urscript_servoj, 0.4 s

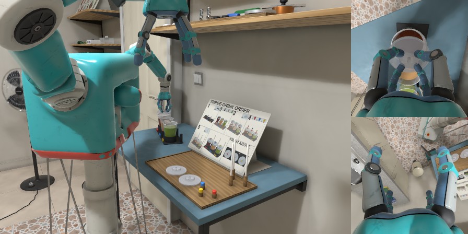R joints 110 92 -64 112 129 -115 -3, 302 -348 527, 0 0 -100, 54 84 0, 126, tips 0 -73 123, 72 0 123, 0 72 123, -72 0 123. L joints 42 110 -107 66 -36 48 7, 133 809 147, -2 5 -100, 41 91 4, 32, tips 0 22 122, 23 0 122, 0 -24 122, -22 0 121. Torso joints 576. Base. Camera 374 -874 549, -10 96 -25, 99 10 0
servoj([1.9230, 1.6089, -1.1197, 1.9624, 2.2495, -2.0041, -0.0478]) # right
rq_move(0) # right
set_thumb([0.000, -0.073, 0.123]) # right
set_index([0.072, 0.000, 0.123]) # right
set_middle([0.000, 0.072, 0.123]) # right
set_ring([-0.072, 0.000, 0.123]) # right
servoj([0.7395, 1.9239, -1.8719, 1.1592, -0.6262, 0.8350, 0.1275]) # left
rq_move(190) # left
set_thumb([0.000, 0.022, 0.122]) # left
set_index([0.023, 0.000, 0.122]) # left
set_middle([0.000, -0.024, 0.122]) # left
set_ring([-0.022, 0.000, 0.121]) # left
set_torso([0.576])
set_base([0.000, 0.000, 0.0000])

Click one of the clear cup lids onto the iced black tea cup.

servoj([0.7135, 1.8888, -1.8858, 1.1296, -0.6165, 0.7861, 0.1232]) # left
rq_move(219) # left
set_thumb([0.000, 0.005, 0.113]) # left
set_index([-0.005, 0.000, 0.106]) # left
set_middle([0.001, 0.004, 0.106]) # left
set_ring([0.003, 0.000, 0.107]) # left
